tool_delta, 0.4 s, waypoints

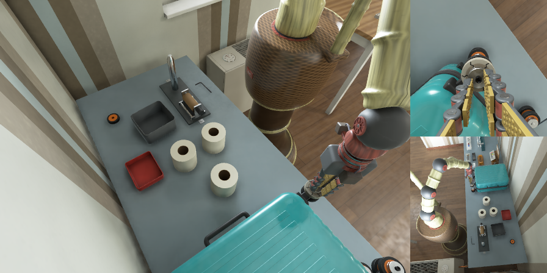R 310 608 242, 0 100 0, 100 0 -8, 16. Base. Camera 828, -1 83 56, 100 2 0

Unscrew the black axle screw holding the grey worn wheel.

R503495500501500612500 B500500500
